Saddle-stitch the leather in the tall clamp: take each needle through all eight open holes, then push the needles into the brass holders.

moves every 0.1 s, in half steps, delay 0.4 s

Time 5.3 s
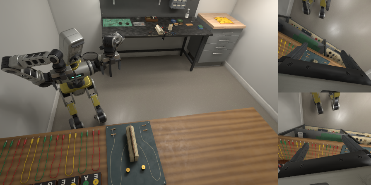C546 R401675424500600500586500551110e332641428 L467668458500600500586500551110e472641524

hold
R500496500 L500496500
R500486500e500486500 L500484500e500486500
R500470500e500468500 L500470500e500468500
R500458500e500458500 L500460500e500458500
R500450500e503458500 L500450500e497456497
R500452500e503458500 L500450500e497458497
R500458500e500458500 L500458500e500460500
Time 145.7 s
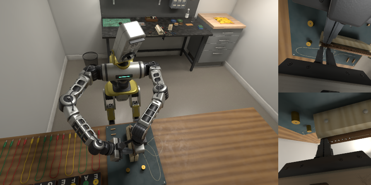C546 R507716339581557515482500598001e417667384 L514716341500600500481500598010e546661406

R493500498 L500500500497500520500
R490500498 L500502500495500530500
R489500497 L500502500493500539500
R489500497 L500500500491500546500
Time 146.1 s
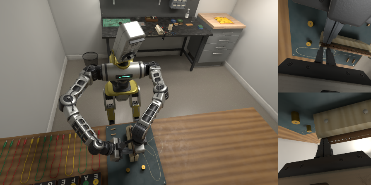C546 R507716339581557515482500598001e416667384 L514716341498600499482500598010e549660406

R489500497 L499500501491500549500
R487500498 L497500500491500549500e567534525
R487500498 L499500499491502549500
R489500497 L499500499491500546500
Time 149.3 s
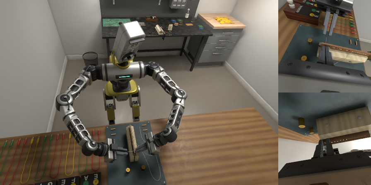C546 R500716338580558515482500598011e412668385 L514716341425564486482500598001e580680416

R511500503491500546500
R513500502491500552500
R513500502490500553500
R513500502488500552500e589472510
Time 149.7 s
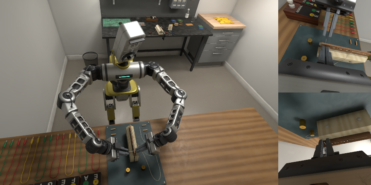C546 R501716338570570513482500598011e416662385 L514716341425564486482500598001e580680416

R513500502490500551500e587496508
R513500502491500546500e583510510
R513500502493500539500e575518512
R508500503493500528500
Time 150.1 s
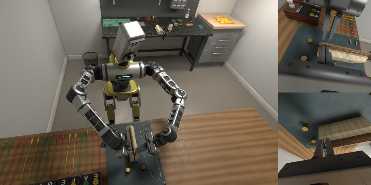C546 R504716339533594506481500598011e437650386 L514716341425564486482500598001e580680416

R506500503497500517500
R503500500498500510500
hold
hold
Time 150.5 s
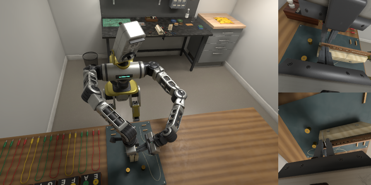C546 R507716339506600501482500598011e450652388 L514716341425564486482500598001e580680416

hold
hold
hold
R500500500500500500489
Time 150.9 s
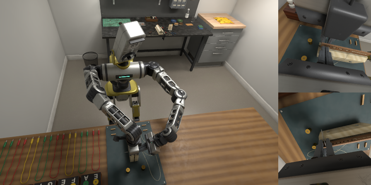C546 R507716339499600500482500598011e456653389 L514716341425564486482500598001e580680416

hold
hold
hold
L500500500500500500529
hold
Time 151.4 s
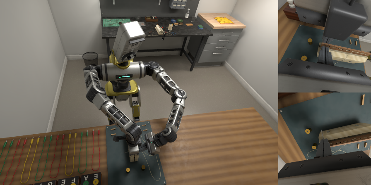C546 R507716339499600500482500598001e456653389 L514716341425564486482500598001e580680416

hold
hold
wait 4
R496500498
R484500498
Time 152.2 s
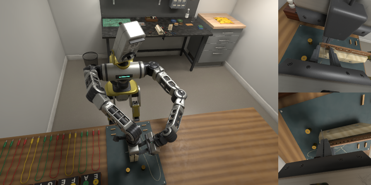C546 R507716339499600500482500598001e456653389 L514716341425564486482500598030e580680416

R470500495 L503498500
R451500491 L510494502
R434500488e431490488 L518488505
R418500489501496499500e417492488 L525484509497502497500
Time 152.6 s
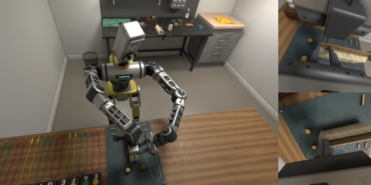C546 R507716339499600500482500598001e456653389 L514716341425564486482500598030e580680416

R403500493501490499500 L526486516493508493500
R388498495500486500500 L518494525485516484500
R378498496500484500500 L506502536478526477500
R374500498500482500500 L501506545474534469500
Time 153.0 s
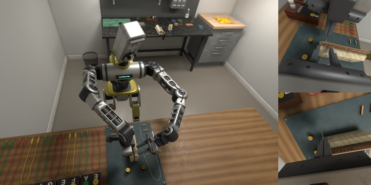C546 R497716338499600500482500598001e446650387 L516714341425564486482500598030e582679417

R374500498500482500500e396508518 L501508551471540464500
R374500498501482501500e402516524 L503508552471544464500
R373502499501482501500 L503508552474548464500
R374500498500482500500 L503508552478550465500
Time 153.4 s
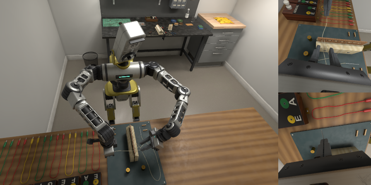C546 R473716336500600500472500596001e424647388 L520713347431571487494512599030e586676420

R376500499500482500500e424522533 L501506554481550465500
R376500499501482501500e432526533 L501506554484552466500
R374500498501482501500 L503506552487554466500
R376500496499482501500 L504504554488554467500
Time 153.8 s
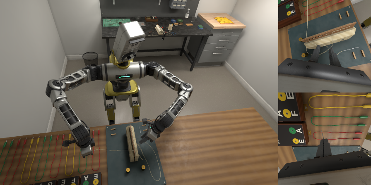C546 R445716336500600500459500591001e402649393 L520715358449585490532530590030e590671423

R376500496499482501500 L504504554492554469500
R374500498500482500500 L503504552495554469500
R376500496500482500500 L503508550500550470500e483476491
R380500498501482501500 L501520545501540477500
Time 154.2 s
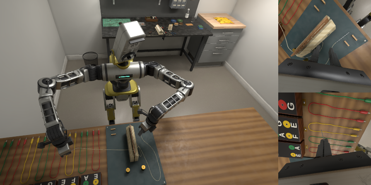C546 R417716336500600501447500585001e386654401 L521716370470595495571527565030e589666423

R390500499500484503500 L499534540503528486500
R410500497499488501500 L496546531502514493500
R431500499500492500500 L495550524
R453500500 L498540516
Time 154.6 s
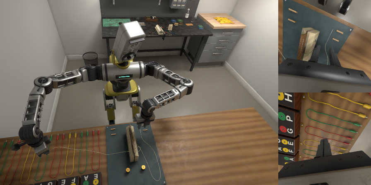C546 R389716335501600500436501577001e379658407 L522717381491600498595509529030e587661422

R472500499 L498524510
R487500498 L498510504
hold
hold
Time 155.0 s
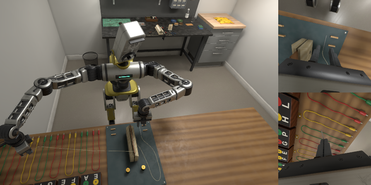C546 R368716335501600500429500570001e378661407 L521726389498600499599502516030e586663421

L500500500
hold
hold
hold
R510500505500498500500 L500500500500500500480
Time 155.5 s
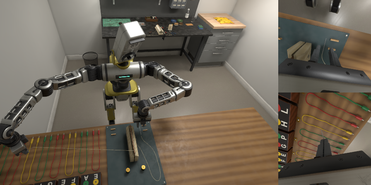C546 R365716335500600500429500570001e379661406 L521730390498600499599502517030e587665421

R524502511500494500500
R545504521500488500500e476490530
R564506530500482500500
R585506541500476500500
R602508547500472500500
R610508550500470500500
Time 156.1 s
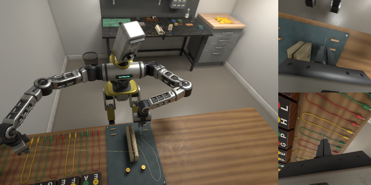C546 R367716336500600500427500569001e377661408 L521730390498600499599502517009e587665421

R610508550500468500500
R610508550501468499500e500494503
R613510550501470499500e507488493
R613510550501470499500e515486483
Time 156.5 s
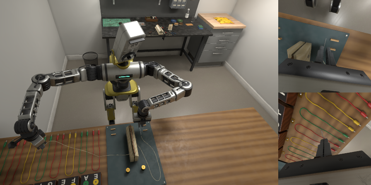C546 R385718344499600500416500555001e371660415 L521730390498600499599502517009e587665421

R610508550501468499500
R610508550501468499500
R613510550500470497500
R612510552500470500500e547476456
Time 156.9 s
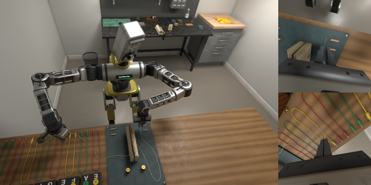C546 R409720355499600499406499534001e371659416 L521730390498600499599502517009e587665421

R610510550500470500500e558474451
R610510550501470499500e565478450
R607514547501470499500e575482449 L499502499
R594524538500478500500 L502508493
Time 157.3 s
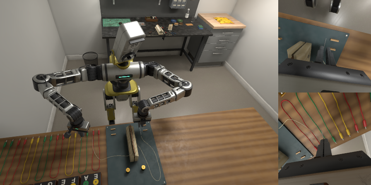C546 R434721366500600499401500511001e377656409 L521730390498600499599502517009e587665421

R578538528500488497500 L502518487
R562548516500494497500 L502530482
R546548509 L502536479501498499500
R528540504 L503532486
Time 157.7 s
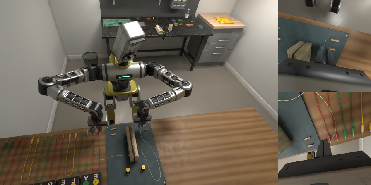C546 R458724377499600499401499488001e392651398 L521730390498600499599502517009e587665421

R510528502 L500526494
R501520501 L499520499
R500516500 L500518500
hold
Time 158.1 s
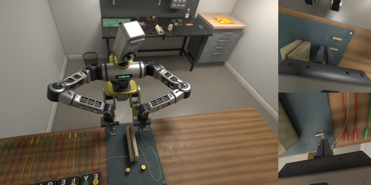C546 R473733382500600499402500481001e405653390 L522736386499600500598501517009e585668420

R499502499
L501502499
hold
R500500500500500500513 L501502499500500500490
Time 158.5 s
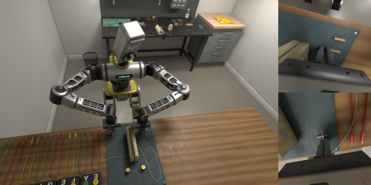C546 R474739382500600499402500482001e407656388 L522741385499600500598501518009e584671419

hold
hold
L500502500
hold
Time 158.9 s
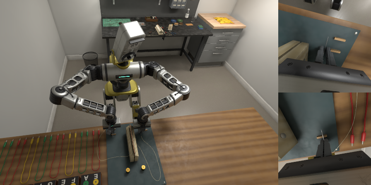C546 R474739382500600499402500482001e407656388 L522741385499600500598501518009e584671419

hold
hold
hold
hold
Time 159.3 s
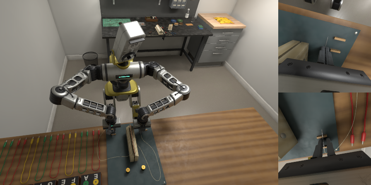C546 R474739382500600499402500482014e407656388 L522741385499600500598501518001e584671419

hold
hold
hold
hold
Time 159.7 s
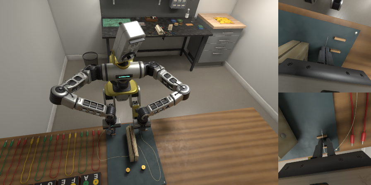C546 R474739382500600499402500482014e407656388 L522741385499600500598501518001e584671419

hold
hold
hold
hold
